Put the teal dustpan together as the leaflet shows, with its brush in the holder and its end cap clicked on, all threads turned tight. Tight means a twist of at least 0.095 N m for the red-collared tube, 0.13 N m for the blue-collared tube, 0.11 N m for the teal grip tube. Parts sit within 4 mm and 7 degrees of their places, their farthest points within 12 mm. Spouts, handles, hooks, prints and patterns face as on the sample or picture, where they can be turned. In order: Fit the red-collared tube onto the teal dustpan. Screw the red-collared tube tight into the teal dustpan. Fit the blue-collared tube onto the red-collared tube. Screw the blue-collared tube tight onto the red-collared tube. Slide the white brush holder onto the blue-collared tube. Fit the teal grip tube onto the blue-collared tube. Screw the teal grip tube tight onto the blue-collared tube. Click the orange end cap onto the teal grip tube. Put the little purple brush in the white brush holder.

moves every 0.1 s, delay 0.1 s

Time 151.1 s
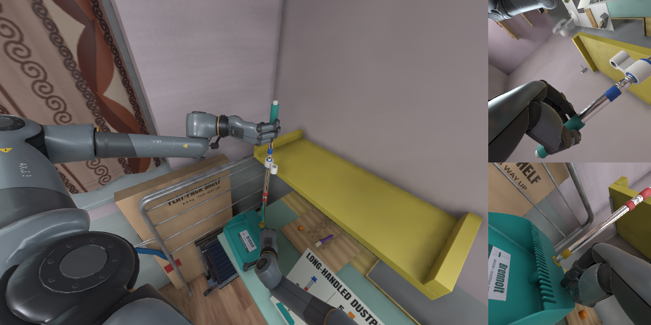C538 R527696354525585546499453588000t514548619i524552625m506555626r487551621e559615253 L522562372587500550450493586018t517471623i525436625m506437624r486439621e405542315 E529538

L500504509499523500500e526510526
Ri500499500m500498499 L500504509500523501500e529510526
Rt503510496i499490496m500493497 L500504510500523501500
Rt505524488i498481491m500489494 L501504510499523500500
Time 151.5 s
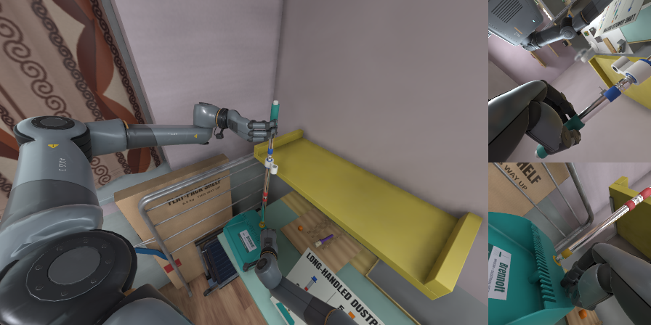C538 R527697354525585546499453588000t514546619i524552626m506553626r487551621e558615253 L521562373599501517483492598018t517472623i525436625m506437624r486439621e417547326 E529538

Rt507530483i498477487m500486492 L501502510499523500500
L502501509499521500500
Ri498478487 L502501507500513500500
Ri498478488 L501501505500504500500
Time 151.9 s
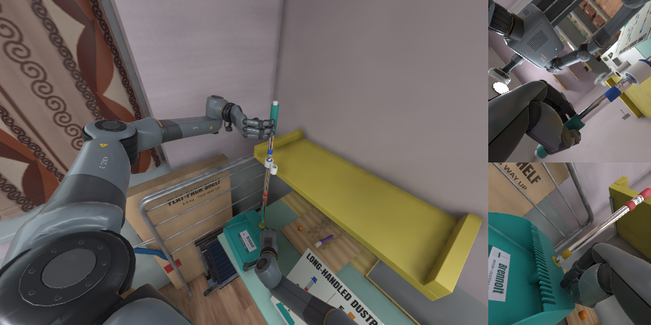C538 R527696354525585546499453588000t513550618i524550624m506555626r487551621e558614253 L521562374599501485515493599018t517471623i525436625m506437624r486439621e433552333 E529538

Rt508526484 L500501503
Rt509526484i498478488m500483491
hold
Rt507522487i498480490m500485492
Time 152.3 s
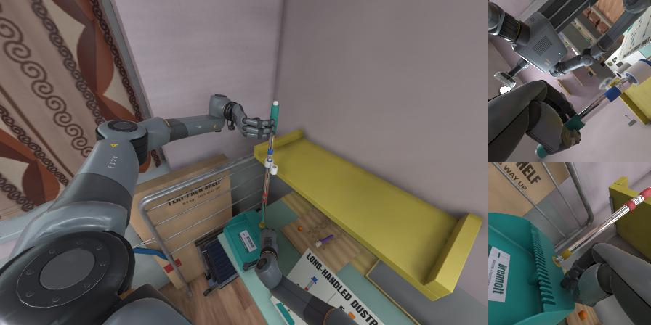C538 R527696354525585546499453588000t514551619i524551624m506556627r487551621e559614253 L521562374599501484516493598018t517471623i525436625m506437624r486439621e434552334 E529538

Rt505516491i499484493m500487494 Lt501492498i500504499m500503499r500501500
Rt504509495i499489496m500490495 L501501505500501500500t499500500i500501500m500501500r500500501
Rt503502499i499493498m500492497 L500501506500502500500t500501500i500499500m500499500r500499500
Rt502494501i500498499m500495498 L501502507t500501500i500498500m500498500r500498500
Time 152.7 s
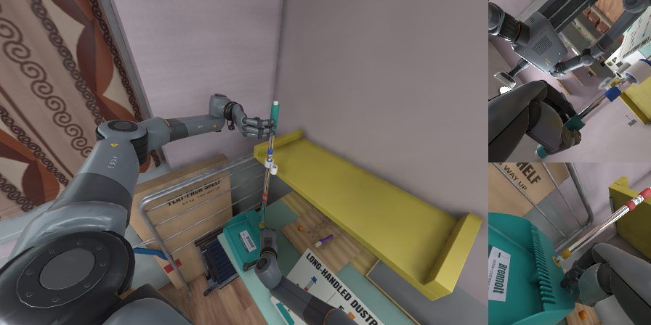C538 R527696354525585546499453588000t514550619i524552625m506555626r487551621e559615253 L521562374599501483517492598020t517473623i525435625m506437624r486438621e435552334 E529538

Rt501492502i500499500m500497499 L500498508499498499500t500502500i500498500m500497500r500497499
L496491508500493499500t500503500i500497500m500497500r500497500
Rt503508497i499492497m500493497 L492481505499489501500t500508500i501491499m500491500r499489500
Rt505522489i499483492m500489494 L490471501495487506500t500509500i501488499m500488500r499488500
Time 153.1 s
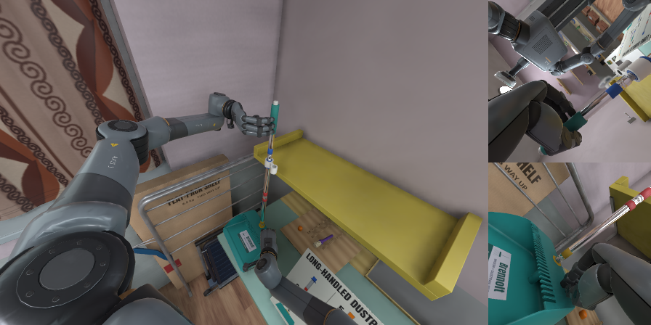C538 R527697354525585546499453588000t514546619i524551625m506554626r487551621e558615253 L520560375599500487513492599026t517475623i525432625m506433624r486436621e432551333 E529538

Rt507530483i498478488m500486492 L495466499490488511500i501491499r499490500
L504465499486489515500i500497500m500496500e486474488
Ri498478487m500485491 L512468501484489517500i500501500
Rt508526484 L517472505483490517500m500501500
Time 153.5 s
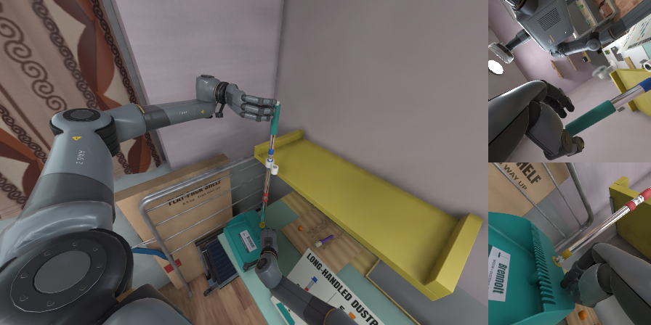C538 R528696354525585546499453588000t513551618i524550625m506556627r487551621e559614253 L520543374598518506492508599045t517483623i526421624m506422624r485423621e422539327 E529538

Rm500483491 L519476508483490518500i500501500
Rt509526484i498479488 L518479511483490518500
L517481513484489518500
Rt507520488i499483491m500485492 L517484513484488518500
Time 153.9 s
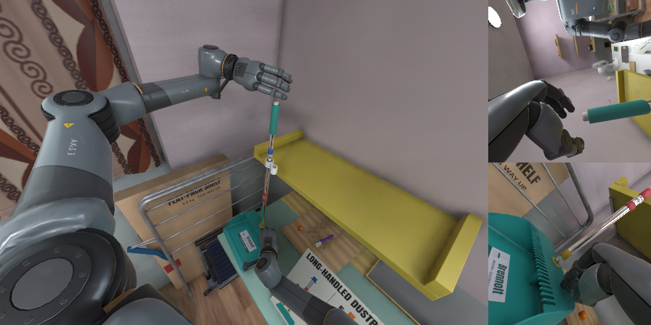C538 R527696354525585546499453588000t513551618i524549624m506556627r487551621e559614253 L526533376588546513472527592045t517484623i526422624m506423624r485423621e429533329 E529538

Rt506513493i499488495m500487494 L515485512485487518500
Rt504506496i499492497m500490495 L513487512487486519500
Rt503499500i500496499m500492497 L511488511488486519500
Rt502492502i500500501m500495498 L510491510488485519500
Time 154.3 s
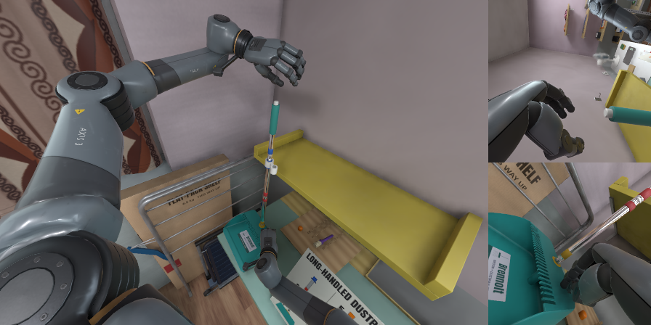C538 R527696354525585546499453588000t513549619i524550625m506555626r487551621e559615253 L531527380568572516446533577045t517484623i526423624m506423624r485423621e439525330 E529538

Rm500496499 L508493509489484519500
Rt501494502i500501501m500497499 L506494508490484519500
Rt501495501m500498499 L504495507491484520500
L503497505492484520500
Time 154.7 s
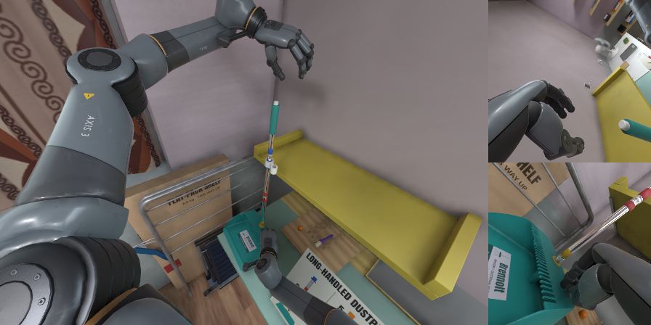C538 R527696354525585546499453588000t514546619i524551625m506553626r487551621e559615253 L533524381540590516421524557045t517484623i526423624m506423624r485423621e449517329 E529538

Rt502502500i500497499m500496498 L501499504493483519500
Rt504517493i499488494m500492495 L499501503493482519500
Rt507529484i498480488m500487492 L497503501494483520500
Rt508530483i498479488 L496506500495483520500
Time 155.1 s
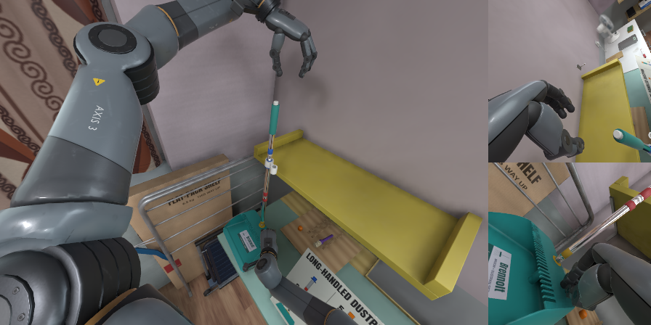C538 R527696354525585546499453588000t513547619i524549624m506553626r487551621e559614253 L531523380507599512405503532045t517484623i526423624m506423624r485423621e457511325 E529538

Rm500485492 L495508498496482519500
L494511498496482519500
L492517497496483519500e511489491
Rt509526484i498479488 L492524497496484519500e508492493
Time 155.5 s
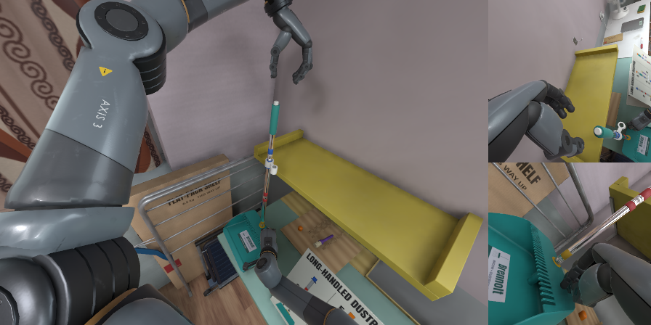C538 R527696354525585546499453588000t513551618i524549624m506556627r487551621e559615253 L527526377476597504403476506045t517484623i526423624m506423624r485423621e462506322 E529538

L494531499497486516500e501499499
Rt508523486i498481490m500484492 L496539501498491511500e493503504
Rt506517490i499485493m500487493 L498538503499496506500
R504513499497501499500t505510494i499489495m500489494 L500529505500499501500
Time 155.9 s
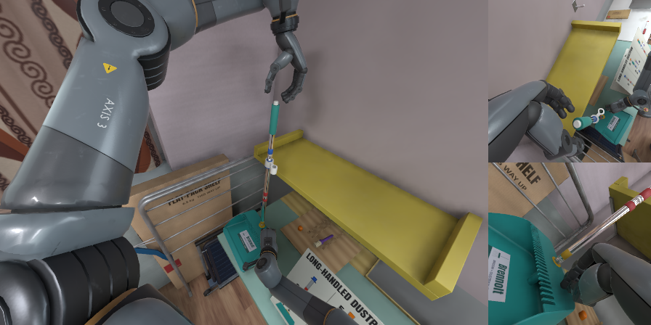C538 R527696354525585546499453588000t513551619i524549624m506556627r487551621e558614253 L524540374456590495411456491045t517484623i526423624m506423624r485423621e460506322 E529538

Rt503503498i499494498m500492496 L501518505
R504513500t502496501i500498500m500495498 L501509505
Rt502492502i500501501m500496499
Rt501493502m500497499
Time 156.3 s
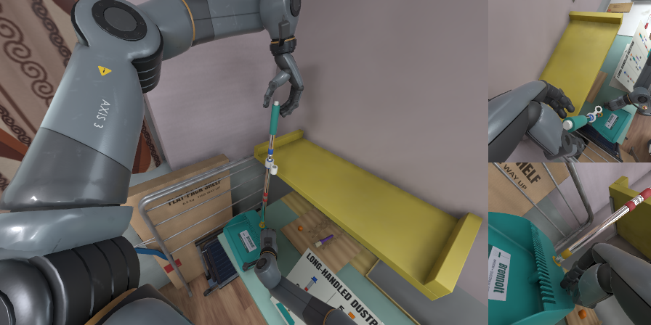C538 R527696354526585545500453588000t513547619i524551625m506554626r487551621e558615253 L524546374456590495411456490045t517484623i526423624m506423624r485423621e459507323 E529538

hold
Rt502502500i500497499m500496498
Rt504517493i499488494m500491495
Rt507529484i498480489m500487493 L501502507
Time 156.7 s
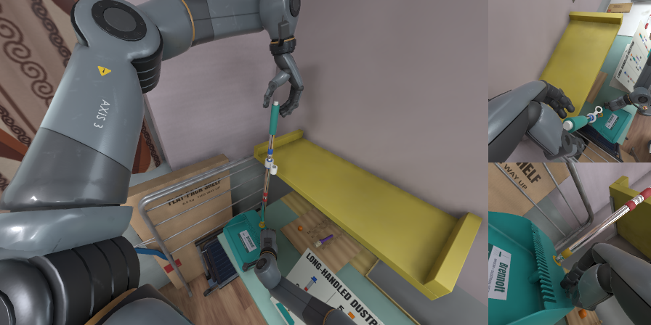C538 R527697354526585545500453588000t513546619i524550625m506553626r487551621e558615253 L524546374456590495411456491045t517484623i526423624m506423624r485423621e459507323 E529538

Rt508530483i498479488m500486492
hold
Rm500484491
L501502504
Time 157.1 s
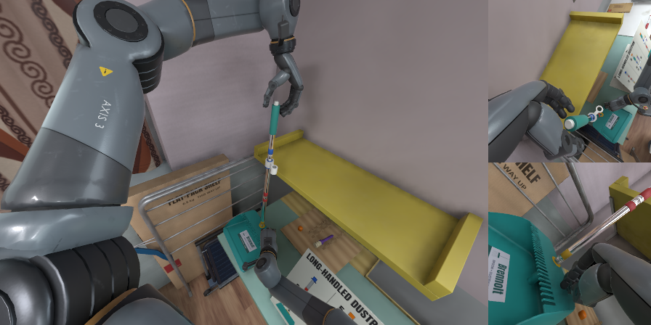C538 R527696354526585545500453588000t513551618i524549624m506556627r487551621e558614253 L524546375456590495411456491045t517484623i526423624m506423624r485423621e459507323 E529538

Rt509526484
hold
Rt508523486i499482490m500484491
Rt506517490i499486493m500486493 L502502503t500495500i500504500m500505500r500505500
Rt505510495i499490496m500489495 L502503502
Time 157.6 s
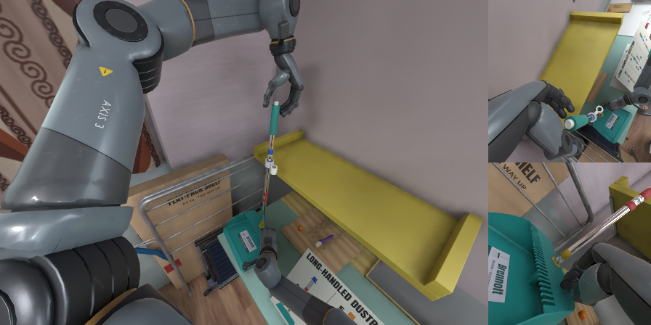C538 R527696354526585546500453588000t513551619i524549624m506556627r487551621e558614253 L524546375456590495411456491044t517484623i526423624m506423624r485423621e459507323 E529538

Rt504503498i500494498m500491496 L502503502500499500500i500504500m500505500r500505500
Rt503496501i500498500m500494498 L501502503500500500500t500496500i500504500m500505500r500505500
Rt502492502i500501501m500496499 Li500504500m500505500r500505500
L501503506t500497500i500504500m500505500r500505500
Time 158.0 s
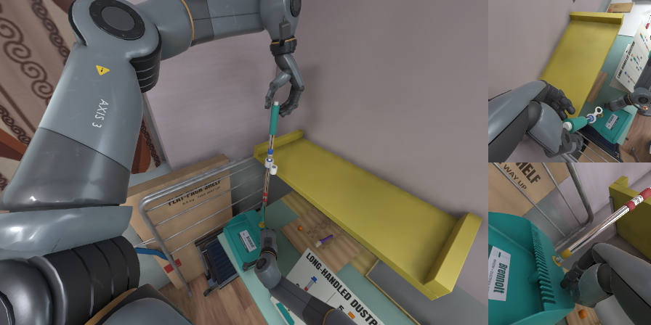C538 R527696354526585545500453588000t513547619i524551625m506555627r487551621e558615253 L524546374456590496411456490032t517478623i526428624m506430624r485430621e458507323 E529538

Rt501495501 Lt500497500i500504500m500505500r500505500
Rt503508497i499493497m500494496 Lt500496500i500504500m500505500r500505500
Rt505522489i499485492m500489494 Lt500496500i500504500m500505500r500505500
Rt508530483i498479488m500486492 Lt500501500i500504500m500499500r500505500
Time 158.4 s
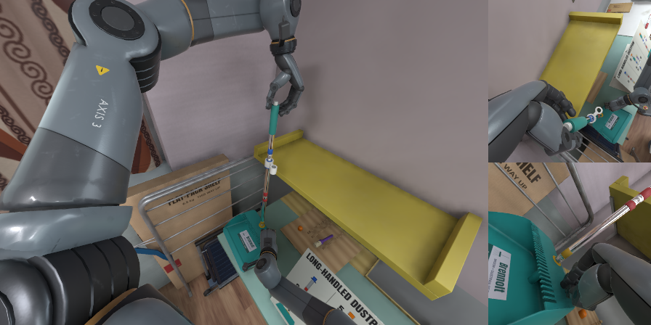C538 R527697354526585545500453588000t513546619i524550625m506553626r487551621e558615253 L524546374456590495411456491025t517475623i525433624m506435625r486436621e458507323 E529538

Rt508529483 Li500504500m500499500r500505500
Rt508527484 Li500504500r500505500
L501502504500511500500t501486497i500505498m500505498r500501500
Rt509526484m500483491 L501502502500532500500t502475493i499511496m500508497r500499500
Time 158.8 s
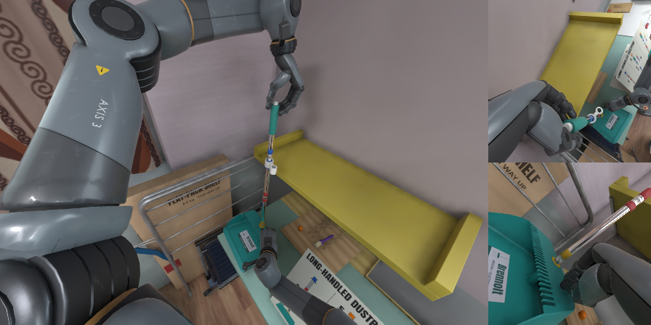C538 R527696354526585546500453588000t512551618i524548624m506556627r487551621e558614253 L524546374456590496410456492024t517476624i525437625m506434625r486442621e458507323 E529538

L500503501499547501500t501480495i499509497m500506498
Rt508524485i499481490m500484491 L499503502499551501500t501478493i499512496m500509497
Rt507517490i499485493m500486493 L500503502500552501500t502474491i499514495m500510496
Rt505511494i499490495m500488494 L499503502500553501500t503471489i499516494m500511496
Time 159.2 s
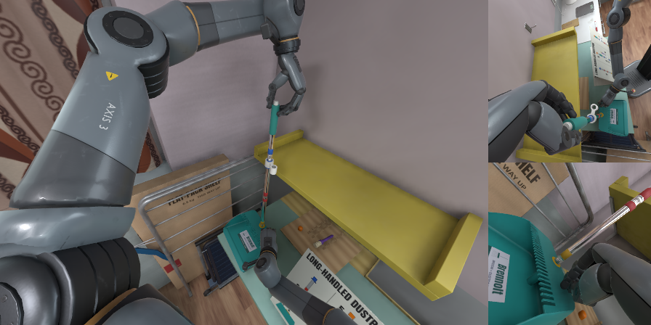C538 R527696354526585546500453588000t513551618i524548624m506556627r487551621e558614253 L524546374464590525426457551020t517472623i525437624m506435625r486441621e461510325 E529538

Rt504504498i499494498m500491496 L498503503500553501500t503467487i499518493m500513495
Rt503497501i500498500m500494498 L497503504500552501500t504464484i498520492m500514494e504500499
Rt502492502i500501500m500496498 L497503505500552501500t504462483i498521491m500515494e503498498
Rm500496499 L498503506501553501500t504463483e500498499
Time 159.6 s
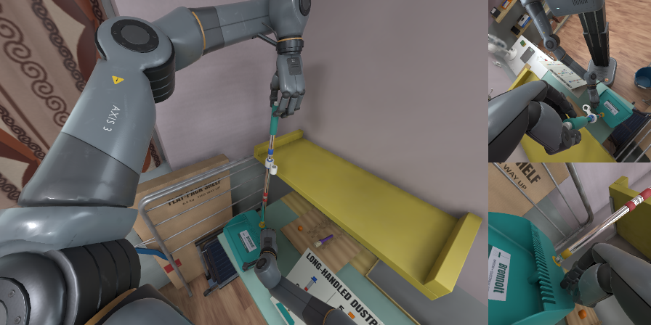C538 R527696354526585545500453588000t513549619i524550625m506555627r487551621e558615253 L524546373489590542476457587019t517472623i525437624m506434625r486441621e462511326 E529538

Rt501494501i500501500m500497499 L498504508501553501500e498497499
L498504508501552501500
L499503508502552500500
Rt502502500i500497499m500497498 L500503509502553500500
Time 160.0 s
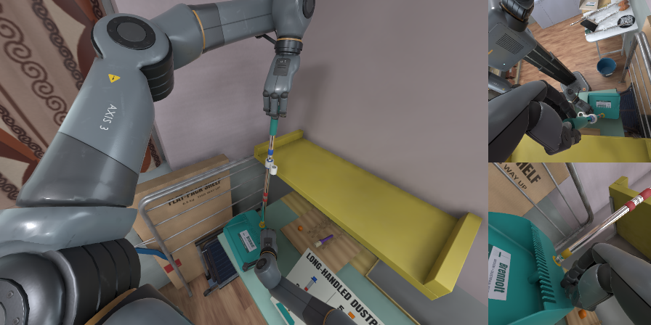C538 R527696354526585545500453588000t514544619i524551625m506553626r487551621e558615253 L523546374526590534553457574019t517471623i525437624m506434625r486441621e460511326 E529538

Rt504517494i499488495m500492496 L501504510502553499500
Rt506529485i498479490m500488493 L501504510502552499500
Rt507530482i498478488m500487492 L501503510502552499500e488497497
Rt508529483i498478488 L503504509501553498500e488497497
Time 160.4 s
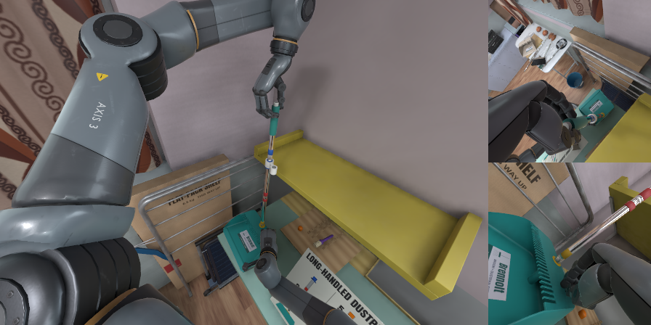C538 R527696354526585545500453588000t513549619i524550625m506554626r487551621e559615253 L523546374542591506589458514019t517471623i525437624m506434625r486441621e457510325 E529538

Rm500485491 L504504509501553498500
L504503509501553498500
Rt509527484i498479488m500484491 L505504508500553497500
Rt508525485i498480489m500485492 L505504507499553497500
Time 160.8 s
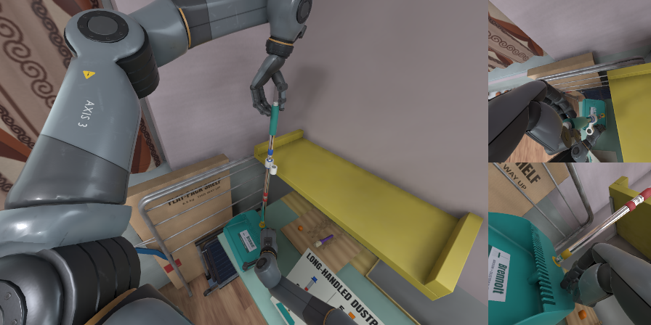C538 R527696354526585545500453588000t513550619i524549624m506555626r487551621e558615253 L523546374533591474572458445019t517471623i525437624m506434625r486441621e454510325 E529538

Rt506518489i499485492m500487493 L505504507499553498500
Rt504512493i499489495m500490495 L506504506499553498500e493505503
Rt503504497i499493498m500493497 L506504505498552497500e495506503
Rt502497500i500498500m500495498 L505504505498552498500
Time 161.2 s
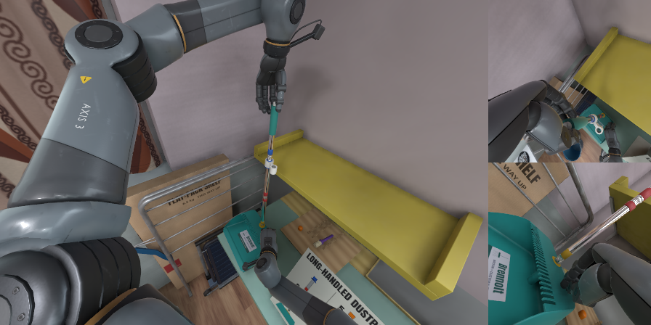C538 R527696354526585545500453588000t513550619i524550624m506555626r487551621e558615253 L523546375507591459520458412019t517471623i525437624m506434625r486441621e452512326 E529538

Rt501493502i500501501m500497500 L503504505498543498500
L502503505497522499500
Rt502501500i500497499m500497498 L501503505497506499500
Rt504516493i499488494m500492495
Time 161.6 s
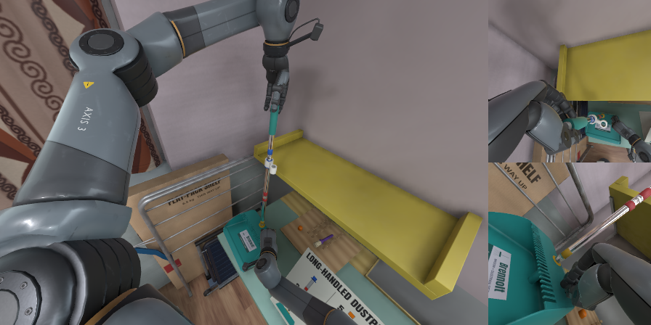C538 R527696354526585545499453588000t513545619i524551625m506553627r487551621e559615253 L524546375484591461467458415019t517471623i525437624m506434625r486441621e451514327 E529538

Rt507529484i498480489m500488492 Lm500517493
Rt507530482i498478487m500487492 Lt502479493i499512496m500509497
Rt508528483 L501503505497501500500t500498500i500501500m500501500
Rm500484492 Lt500501500i500499500m500499500r500499500
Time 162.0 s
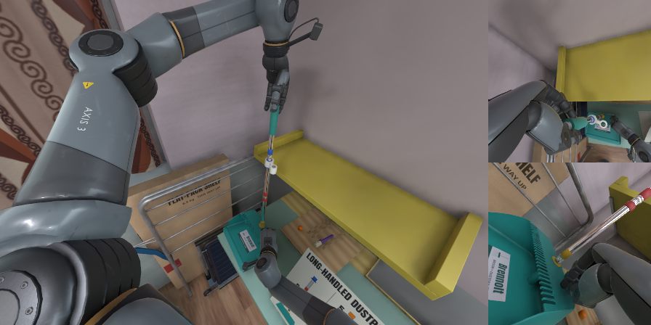C538 R527696354526585545500453588000t513550618i524549624m506555626r487551621e559614253 L524546375484591461467458416020t517472623i525437624m506434625r486441621e451514327 E529538

Ri498479489m500484491 L501503504498499501500t500501500i500499500m500498500r500498500
Rt509527484m500483491 L500503505499489501500t500501499i500498500m500497500r500497500
Ri498479488 L499502505499469500500t500502500i500497500m500497500r500497500
Rt507521488i499483491m500486493 L498502504499454500500t500508500i501491500m500492500r499490500
